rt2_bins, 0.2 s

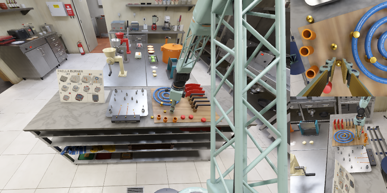R 660 -36 35, 1 0 -100, 91 -41 1, 20. Camera 64 208 726, 74 -2 -67, -3 -100 0

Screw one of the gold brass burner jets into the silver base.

0 128 131 153 128 128 131 254
